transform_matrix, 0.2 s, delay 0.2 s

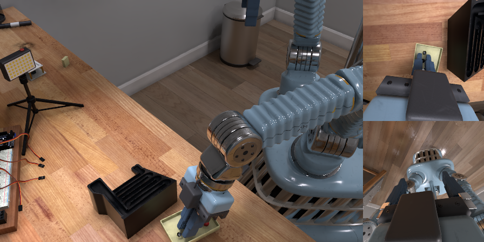R 311 33 963, 0 0 -100, 0 -100 0, 94. L 455 561 773, 33 20 -92, 52 -86 0, 11. Camera 444 938 1410, 4 -73 -68, -100 -4 -1
right matrix: 1.000 0.000 -0.001 0.311 0.000 -1.000 0.000 0.033 -0.001 0.000 -1.000 0.963; gripper: 0.094
left matrix: 0.787 0.518 0.335 0.455 0.478 -0.855 0.200 0.561 0.390 0.003 -0.921 0.773; gripper: 0.011

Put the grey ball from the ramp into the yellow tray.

right matrix: 1.000 0.000 0.000 0.311 0.000 -1.000 0.001 0.033 0.000 -0.001 -1.000 0.963
left matrix: 0.787 0.518 0.334 0.455 0.478 -0.855 0.200 0.562 0.389 0.002 -0.921 0.773; gripper: 0.015
